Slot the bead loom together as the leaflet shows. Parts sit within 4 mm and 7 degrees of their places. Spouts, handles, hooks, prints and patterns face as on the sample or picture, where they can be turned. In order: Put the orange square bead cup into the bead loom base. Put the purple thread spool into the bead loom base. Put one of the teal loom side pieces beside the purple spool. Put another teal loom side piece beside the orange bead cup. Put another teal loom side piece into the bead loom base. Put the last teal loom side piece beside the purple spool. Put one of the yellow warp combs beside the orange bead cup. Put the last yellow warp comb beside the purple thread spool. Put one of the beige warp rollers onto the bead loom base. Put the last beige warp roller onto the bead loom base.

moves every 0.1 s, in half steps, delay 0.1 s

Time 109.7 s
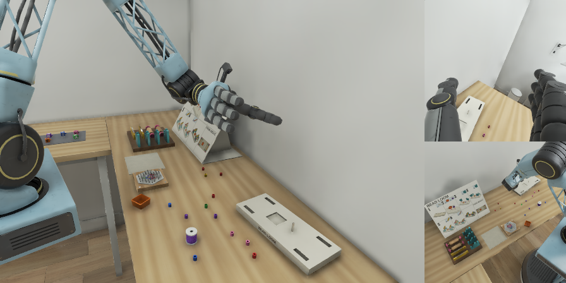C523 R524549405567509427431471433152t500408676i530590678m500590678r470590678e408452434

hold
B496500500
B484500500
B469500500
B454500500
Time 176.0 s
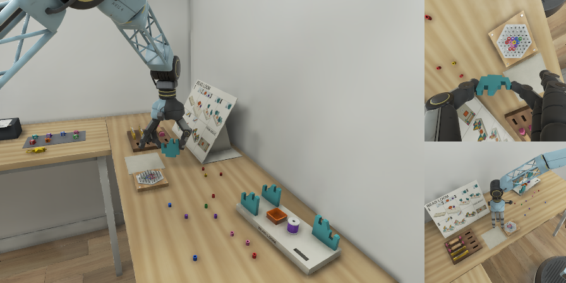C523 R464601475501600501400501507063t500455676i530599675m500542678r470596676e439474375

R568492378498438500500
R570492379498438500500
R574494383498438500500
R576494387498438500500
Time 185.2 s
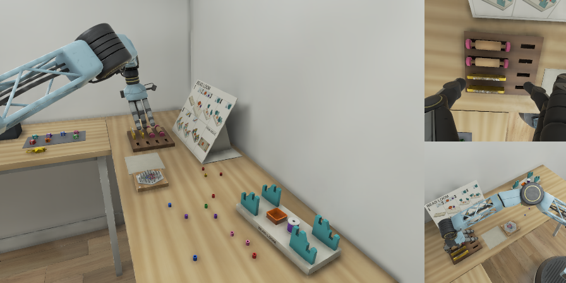C523 R414606561512599504540499408124t500425676i530623658m500573678r470620661e422519445

R497522508r500503497
Rr500503497
Rr500503497
Rr500507494
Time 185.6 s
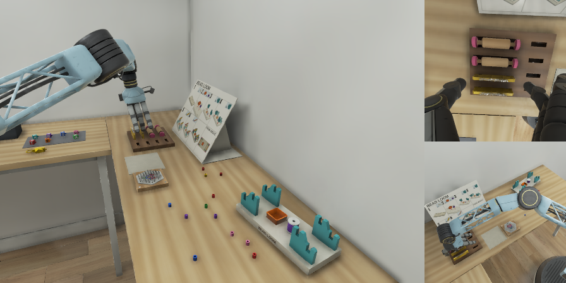C523 R413609562513599505540499408124t500425676i530623658m500573678r470618663e421520446

hold
R500500500r500507493
R500502500r500503497
R500512500
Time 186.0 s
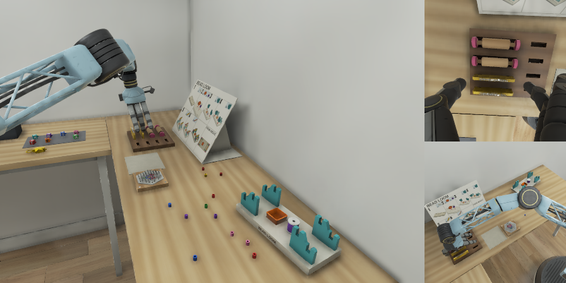C523 R413609562513599505540500408124t500425676i530623658m500573678r470622659e422520446

R500522502
R500532502r500504496
R500534502500502500500
R502532500
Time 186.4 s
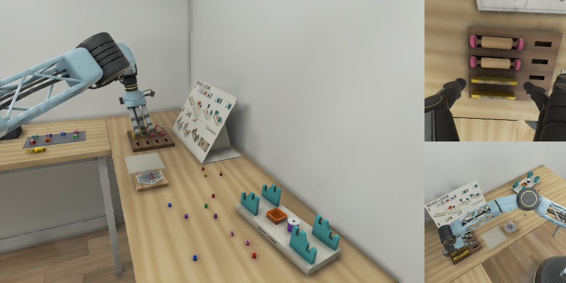C523 R413614562513599505540500408124t500425676i530623658m500573678r470622659e422522447

R500524500
R500514500
hold
hold
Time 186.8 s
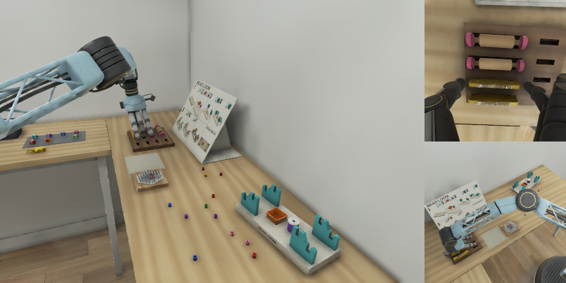C523 R413618562513599505539500408124t500425676i530623658m500573678r470622659e422525447

hold
R502502500t500504500m500497500r500503497
R502504500t500505500m500495500
Rm500495500
R500502500t500503500m500495500r500503497
Rt500502500m500495500
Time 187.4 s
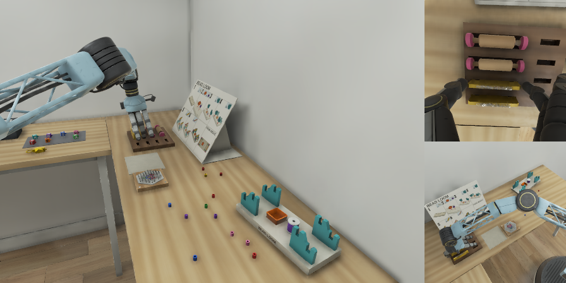C523 R413619562513599505539500408116t500429675i530623658m500569678r470621660e422525447

Rt500503500m500495500
Rt500503500m500495500
R500496498t500501500m500499500
R500484498t500507501i500499500m500486500r500502498
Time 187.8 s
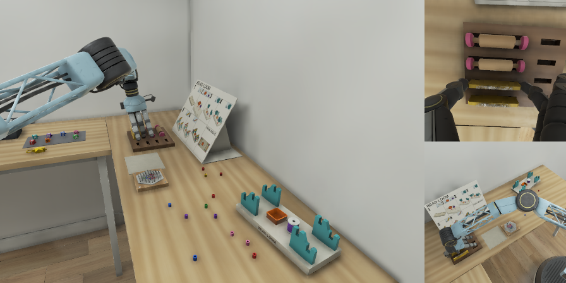C523 R413619562513599505539500408110t500431675i530623658m500564678r470621661e422525447

R502470498502502500500t500517501i500496503m500472499r500499501
R511454487500512500500t500525501i500493505m500462497r500495504
R523444470500522502500i500494505m500464497r500493505
R547444442500528502500t500528499i500496503m500462495r500493505
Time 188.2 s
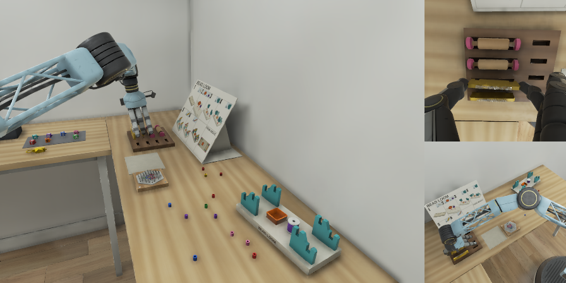C523 R415611560513599505532500405105t500432676i530612668m500560678r470615665e423520444

R571454418500528502500t500528499i500498501r500492505
R586468402498526502500i500498501r500492505
R587478398498524502500r500492505
R587486398498524502500t500526499i500502499r500492504
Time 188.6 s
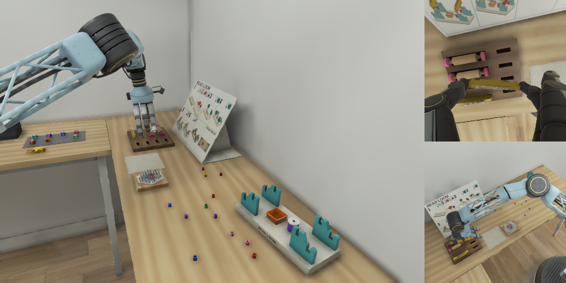C523 R431604542513599503514501401105t500433676i530605672m500561678r470606671e435509428

R589490396498524502500
R589490396496526502500r500495502
R589490398496526502500r500494503
R587490398498526500500
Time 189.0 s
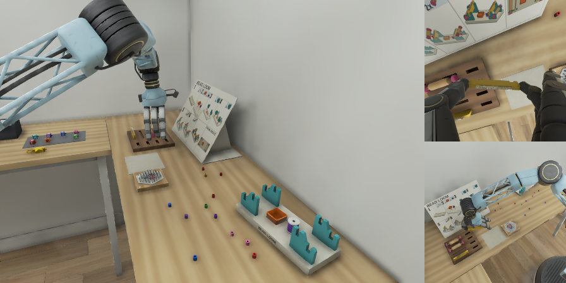C523 R446602524512599500498501400105t500433676i530607671m500561678r470599674e443503414

R587490398498526500500
R587490396498526500500
R587490398498526502500
R587490398498526500500e523484420
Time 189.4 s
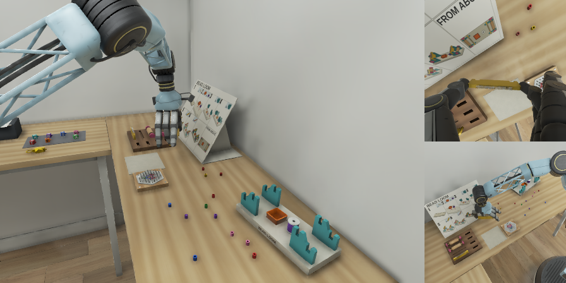C523 R464600503512599498480500402105t500433676i530607671m500561678r470595676e449496397

R588488400498526500500e517484422
R584490402498526500500e512484429
R580490405498526500500e508484435
R580490407498524500500
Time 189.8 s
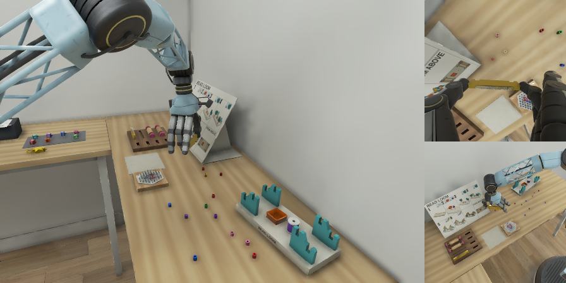C523 R482598483511599495462500407105t500433675i530607671m500561678r470595677e453492381

R582490405498524498500
R586490402498526498500
R586490400498526498500
R587490398498526500500
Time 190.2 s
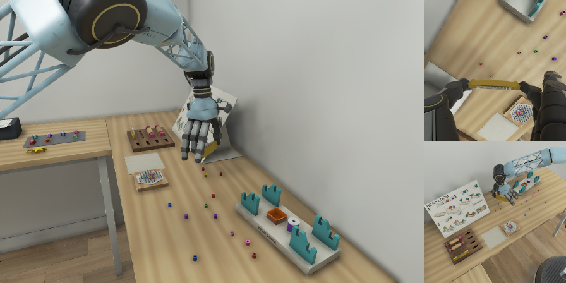C523 R501596461510599492445499417105t500433675i530607671m500561678r470595677e454489364

R587490398498526498500
R587490398498526498500
R587490398498526498500
R587490398498526498500
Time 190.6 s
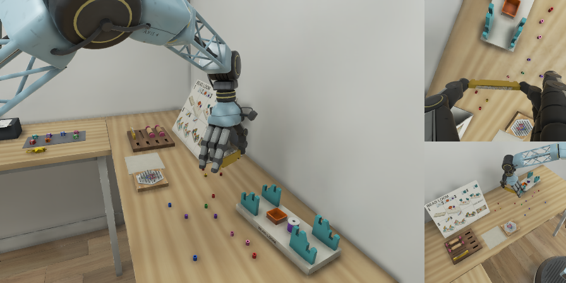C523 R516594443509599490432499427105t500433675i530607671m500561678r470595677e455488356

R586492400498526496500
R582498405498526496500
R575508413500524496500
R553522439500520498500
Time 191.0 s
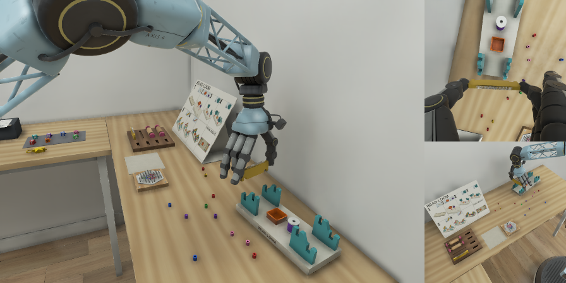C523 R535594420509599488419500442105t500433675i530607671m500561678r470595677e456491346

R527530470498514498500
R507520491498508498500
R500508498
hold
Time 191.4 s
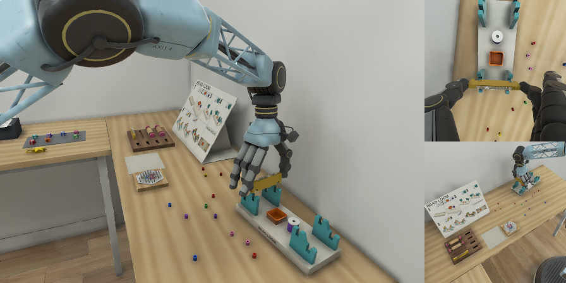C523 R539598416508599487415500448105t500433675i530607671m500561678r470595677e458493345

hold
hold
R502506502500500502500
R504514502
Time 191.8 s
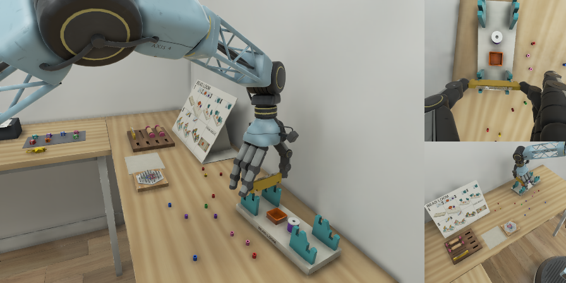C523 R539598416509599486415500448105t500433675i530607671m500561678r470595677e458493345

R504518502500500502500
R502514500
R500512500
R500514500
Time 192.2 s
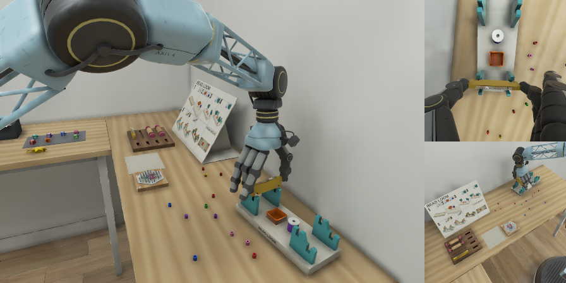C523 R539601416507599486415499448105t500433675i530607671m500561678r470595677e459495346

R498516500
R496518498
R492516497
R489514493
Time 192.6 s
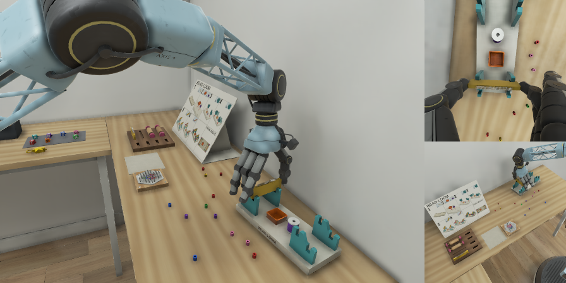C523 R539603416508599486415499448105t500433675i530607671m500561678r470595677e460496346

hold
hold
hold
hold
R500508500502500502500
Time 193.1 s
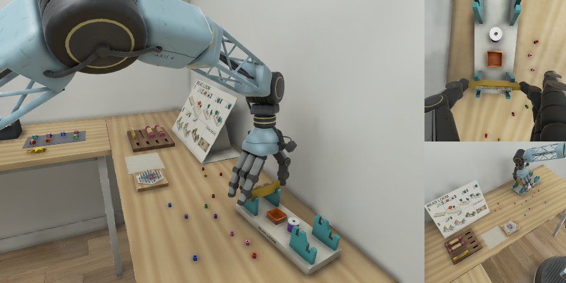C523 R538604416508599487415500448105t500432675i530607671m500561678r470595677e459495345

R502512502
R504512504502500502500
R502512504
R502514502
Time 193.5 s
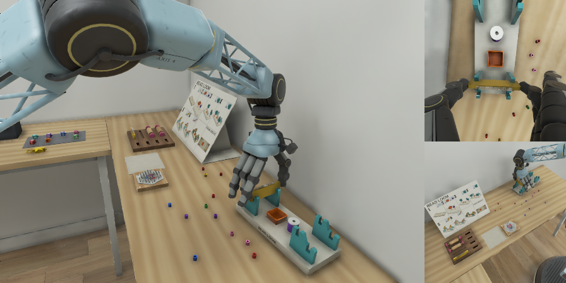C523 R539605416507599488415499447105t500433675i530607671m500561678r470595677e460497345

R502518502
R500522502
R498524502
hold
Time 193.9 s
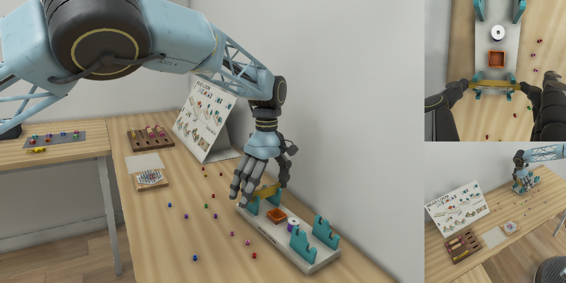C523 R539607416507599488415499447105t500433675i530607671m500561677r470595677e461498345

hold
R496506500t500513501m500480500
R496500498500500500500t500499500i500501500m500500501
Rm500501500
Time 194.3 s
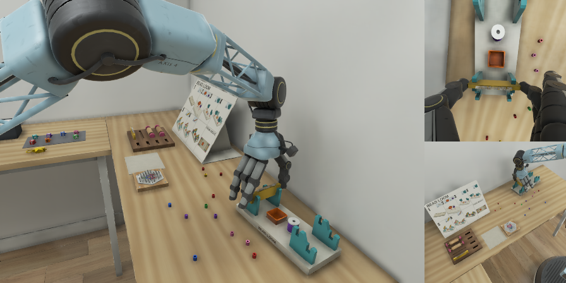C523 R539607416507599488415499447106t500432675i530607671m500561678r470595677e461498345

hold
R498502500t500501501i500500501m500501500
Rt500500501i500498502m500501500
Rt500496501i500501500m500505500r500502499
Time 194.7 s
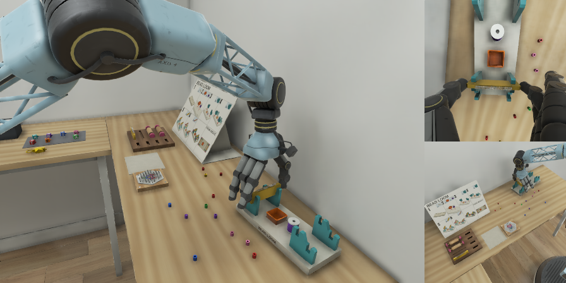C523 R539607416507599488415500447110t500429675i530608670m500563678r470595677e461497345

R500496500t500492501i500508495m500508500r500516492
R500480500t500490500i500512491m500509500r500520488
R496462504500498500500t500494500i500507495r500520486
R480450520500490500500t500499500i500510492r500515489
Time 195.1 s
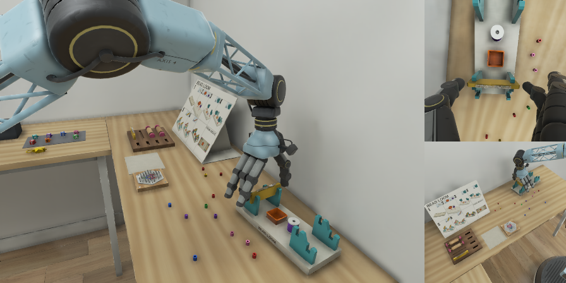C523 R538604416507599488415500447129t500420676i530615665m500572678r470613666e460496345

R459450542500480502500i500509493r500511492
R436466568500474502500t500503500i500506495r500506495
R419488585502476502500i500504496
R410500596502476502500t500503499r500502498e493488531
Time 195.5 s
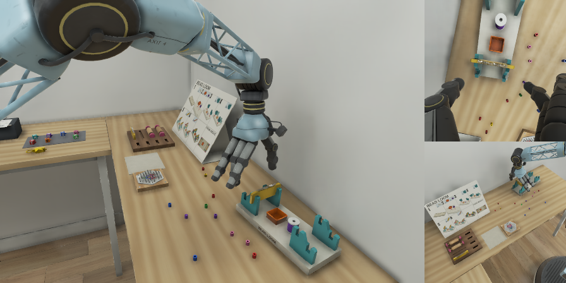C523 R529597426508599489423499436128t500422676i530623659m500573678r470622659e457491346

R406504599500474502500t500503500r500504496
R408504596500472502500t500502500
R406506599502474502500
R408504596502474502500
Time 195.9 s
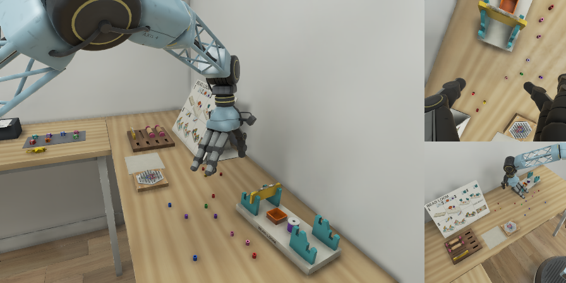C523 R508598448509599492437499422125t500424676i530624657m500573678r470622660e455488356

R408504596502474502500
R408504596502474502500
R408504596502474502500
R408506594500474502500
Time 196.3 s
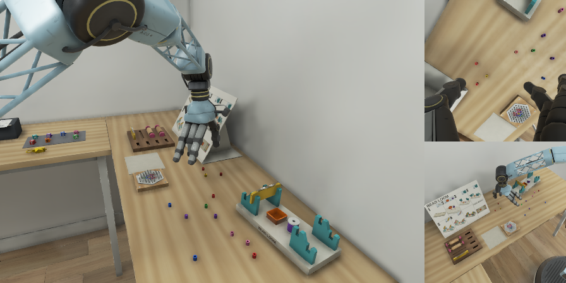C523 R492598465510599494451500413125t500424676i530624657m500573678r470622660e453488365

R410504594500474502500
R410504594502474502500
R410504596502474500500
R408506596502472500500
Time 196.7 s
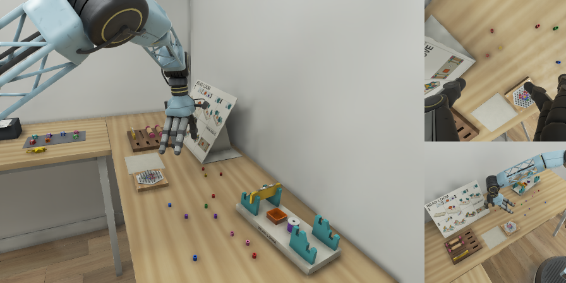C523 R471599487510599496470499405125t500424676i530624657m500573678r470622660e451490382

R406504599502472500500
R408504594502474500500
R408504596502474500500e483526578
R408506596502474500500e481530580
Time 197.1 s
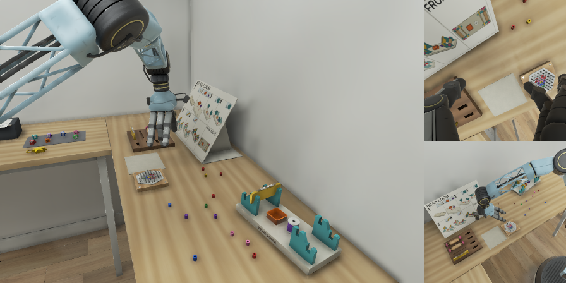C523 R452600507511599498488500401125t500424676i530624657m500573678r470622660e447495398

R408504596502474500500
R408504596502474498500
R408504596502474498500
R408506594502474498500
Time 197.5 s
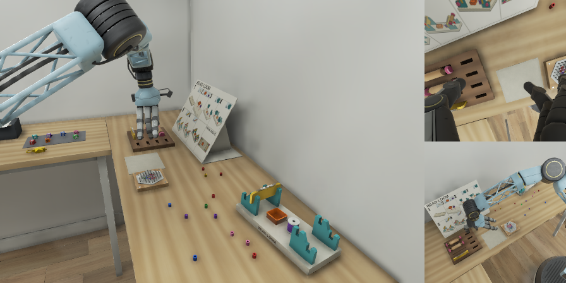C523 R436601524512599500505500400125t500424676i530624657m500573678r470622660e443499411

R408504596502474500500
R408504596502474498500
R410506594502474498500
R411514590502474498500
